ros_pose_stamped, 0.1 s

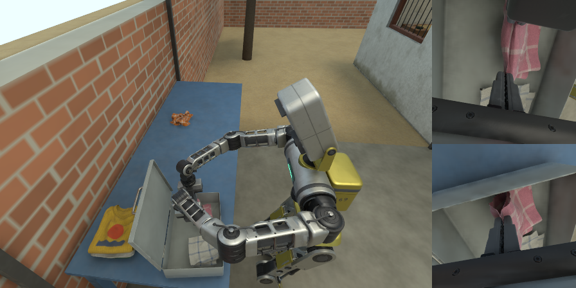R 515 -32 93, -16 16 -97, -98 -12 14, 3. L 506 61 93, -13 -19 -97, -99 -7 14, 2. Base. Camera 357 609 1013, 6 -76 -65, -100 -6 -1
right_pose: {position: {x: 0.5150, y: -0.0315, z: 0.0930}, orientation: {x: -0.740, y: 0.663, z: 0.113, w: 0.005}}
right_gripper: {position: 0.0027}
left_pose: {position: {x: 0.5061, y: 0.0605, z: 0.0931}, orientation: {x: 0.730, y: -0.674, z: 0.017, w: 0.113}}
left_gripper: {position: 0.0019}
base: {forward: 0.0000, left: 0.0000, turn_left: 0.000}

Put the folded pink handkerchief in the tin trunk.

right_pose: {position: {x: 0.5242, y: -0.0307, z: 0.0808}, orientation: {x: -0.741, y: 0.663, z: 0.107, w: 0.012}}
right_gripper: {position: 0.0054}
left_pose: {position: {x: 0.5152, y: 0.0617, z: 0.0811}, orientation: {x: 0.733, y: -0.671, z: 0.022, w: 0.105}}
left_gripper: {position: 0.0044}
